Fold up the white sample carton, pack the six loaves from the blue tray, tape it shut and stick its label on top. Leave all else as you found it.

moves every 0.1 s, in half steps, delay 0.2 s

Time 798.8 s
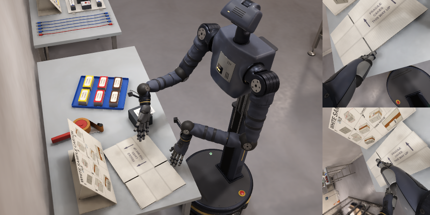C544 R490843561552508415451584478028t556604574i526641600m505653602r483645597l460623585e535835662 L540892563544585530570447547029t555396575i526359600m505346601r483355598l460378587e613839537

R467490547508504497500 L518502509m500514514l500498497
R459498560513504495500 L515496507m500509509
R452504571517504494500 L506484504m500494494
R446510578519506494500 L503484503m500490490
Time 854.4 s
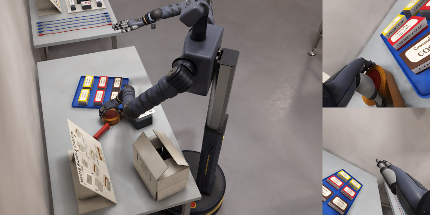C544 R454808719459591496409459492030t556604574i527644597m505654602r482645597l460623585e571769751 L426897636490598483599511502096t515533610i521397625m503401627r487403623l473403606e467819571

hold
L509508501
hold
hold
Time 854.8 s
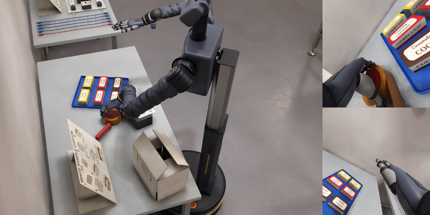C544 R454808719459591497409459492030t556604574i527644597m505654602r482645597l460623585e571769751 L428897636490598482599511503096t515533610i521397625m503401627r487403623l473403606e468819571

hold
L509508501499498498500
L509508501499494498500
L510508499499492498500
L509508497499490498500t499483509i498516504m501512500r501505501
L508508493499486498500
R500500500 L507508489499486498500
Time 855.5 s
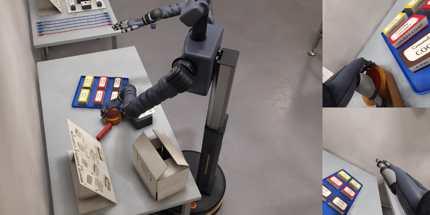C544 R454808719459591497409459492030t556604574i527644597m505654602r482645597l460623585e571769751 L429897636491598482599511506096t514533610i521397625m503401627r487403623l473403606e468820572

L503508484499486498500
L499508479499486498500
L496508476499486498500
L494508475499486498500
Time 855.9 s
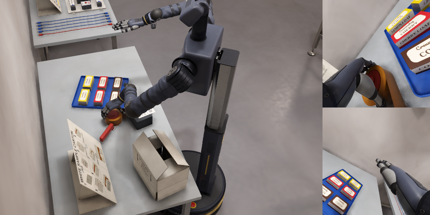C544 R454808720459591496409459492030t556604574i527644597m505654602r482645597l460623585e571769751 L429897635492598481598511515096t515533610i521396625m504402627r487404623l473403606e469820573

L494508475499486498500
R497500499 L494508475499488498500
L493508473499486498500
L492508471499484498500
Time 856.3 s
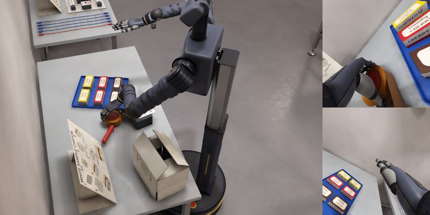C544 R454808720459591496409459492030t556604574i527644597m505654602r482645597l460623585e571769751 L429897631494598481597511523096t515534609i521397625m504402627r487404623l473403606e470821573

L489508468499484498500
L486508465499482498500
L485508461499478498500i498515503m501509500r501502500e496498493
L488508460499476498500e496498495
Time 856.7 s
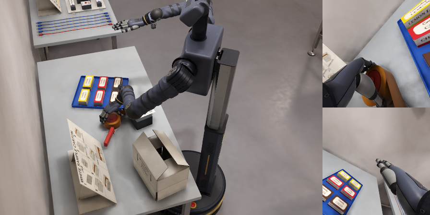C544 R454808720459591496409459492030t556604574i527644597m505654602r482645597l460623585e571769751 L427897627496598480594511533096t515534609i521397625m504403627r487405623l473403606e470821571

L490508457499472498500
L494508458499468498500
L500508462500466500500
L504508467500464500500
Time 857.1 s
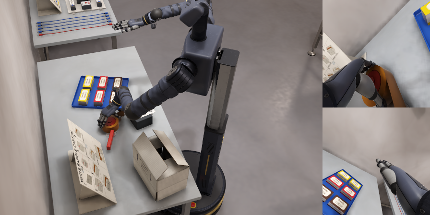C544 R454808720459591496409459492030t556604574i527644597m505654602r482645597l460623585e571769751 L424897619500598480587510549096t515535609i521397625m504403627r487405623l473403606e469821570

R500500500 L505508471499462498500
L502508476499462498500
L497508480499462498500
L494508481499462498500
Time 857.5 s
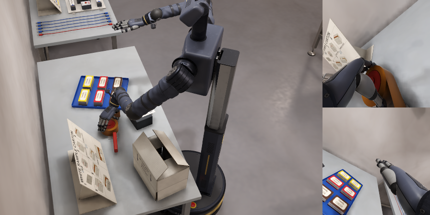C544 R454808719459591496409459492030t556604574i527644597m505654602r482645597l460623585e571769751 L424897613503598480574511567096t515535609i521397625m504403627r487405623l473403606e470821571

L494508483501462497500
L494508483501462497500
L499508485499462498500
L508508487499462498500
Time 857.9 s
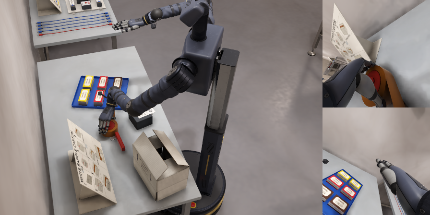C544 R454808720459591496409459492030t556604574i527644597m505654602r482645597l460623585e571769751 L423897610510598483551510586096t514535608i521397625m504403627r487405623l473403606e471821577

L519508487500464500500t501482510i498514503r501503500
L528508490500466500500
L534508488499470498500
R499500498 L535508486501474497500e502508489
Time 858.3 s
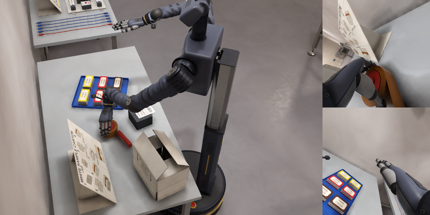C544 R454808720459591496409459492030t556604574i527644597m505654602r482645597l460623585e571769751 L424897608513598486527510596096t514535608i521397625m504403627r487405623l473403606e471819582

L534508482501476497500e503510478
L532508481501478497500
L526508485501482497500
L519508487502486499500
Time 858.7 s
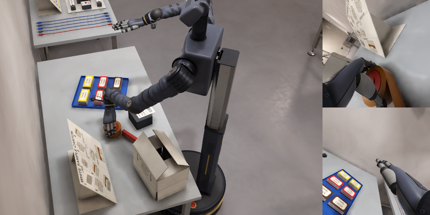C544 R454808720459591496409459492030t556604574i527644597m505654602r482645597l460623585e571769751 L429897606516598488510511599096t515535608i521397625m504403627r487405623l473403606e471821580

L512508492
hold
L506508498
hold
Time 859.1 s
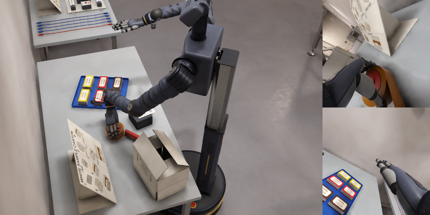C544 R454808720459591496409459492030t556604574i527644597m505654602r482645597l460623585e571769751 L433897603517598490498510599096t515535608i521397625m504403627r487405623l473403606e472822577

hold
L499500498500500500500i498513503m500508500r500503500 B500500500
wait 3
Li498511502m501507500
Lt500492506i499505501m500503500r501501500l500499500
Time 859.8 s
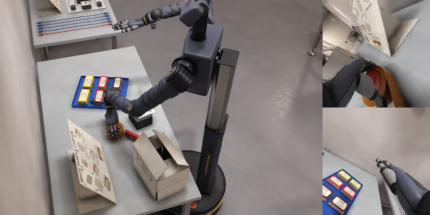C544 R454808719459591497409459492030t556604574i527644597m505654602r482645597l460623585e571769751 L433897603517598490498511599096t516535609i521398625m503403627r487405623l473403606e472822577

Lt500501500i500499500m500499500r500499500
Lt500499500i500499500m500498500r500498500l500499499
Lt500499500i500497499m500497500r500497500l500498499
Li500496498m500496500r500496500l500497498
Li500483490m500483493r500484495l500490494
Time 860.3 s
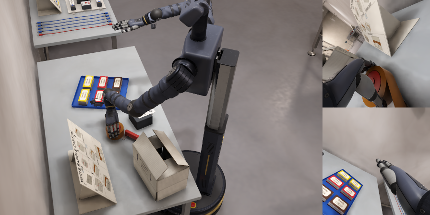C544 R454808720459591497409459492030t556604574i527644597m505654602r482645597l460623585e571769751 L433897603517598490498511599096t516537608i521397625m503402627r487404623l473402606e472822577

Lt498499500i500476483m501472483r500473487l499481486
Lt497500500i500482487m501477485r500471483l498479484
Lt500500499i500489490m501488490r501481487
Lt498500499m500493494l498493492
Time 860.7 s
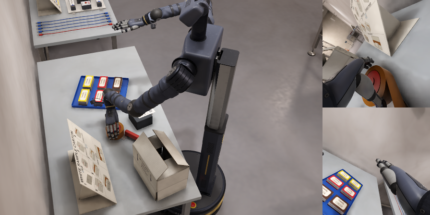C544 R454808720459591496409459492030t556604574i527644597m505654602r482645597l460623585e571769751 L433897603517598490498511599096t516536607i521377613m503380617r487383615l472388596e472822577

Li500497498r500497497l499496495
Lr500499499
Lt499500499
Lt500500499l499497496
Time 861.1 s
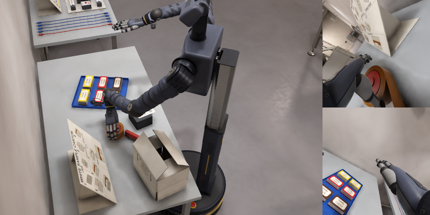C544 R454808720459591496409459492030t556604574i527644597m505654602r482645597l460623585e571769751 L433897603517598490498511599096t514536606i521370607m504370608r487369605l470378588e472822577

hold
Lt501499500
Lt501499501
hold
Lt501500501
Lt501500501
hold
Lt501500500
hold
L502498499
L506494498
L506482498501498497500
L501464502502498499500e473480476
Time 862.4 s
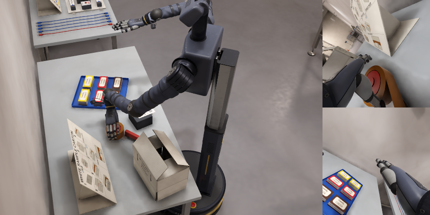C544 R454808720459591496409459492030t556604574i527644597m505654602r482645597l460623585e571769751 L433897603517598490498510599096t515536606i521370607m504370608r487369605l470377586e472822576

L495448504501502502500e440450461
L495432504499508504500e426432456
L492424507501514510500e433430459
L484418516505524520500e446432466
